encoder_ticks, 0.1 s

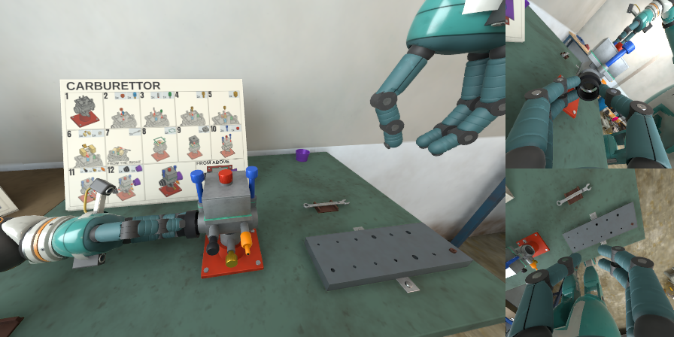R joints 130 77 -124 125 -71 62 -11, 367 -241 218, 0 0 -100, -36 -93 -1, 24, tips 0 -21 145, 12 20 147, -12 20 147. L joints 21 31 -20 84 -55 70 -139, 400 73 83, 0 -100 0, -70 0 71, 25, tips 0 20 146, 12 -22 147, -12 -23 147. Torso joints 481. Base. Head -9 29. Camera 198 -14 283, 87 -13 -48, -15 -99 0
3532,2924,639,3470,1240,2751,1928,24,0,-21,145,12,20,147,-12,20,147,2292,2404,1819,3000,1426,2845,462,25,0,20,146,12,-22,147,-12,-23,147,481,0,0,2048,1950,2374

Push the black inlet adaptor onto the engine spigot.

3532,2924,639,3470,1240,2751,1928,24,0,-21,146,12,20,147,-12,20,147,2294,2401,1815,3001,1423,2840,464,10,0,0,138,12,-1,138,-12,-4,140,481,0,0,2048,1952,2373
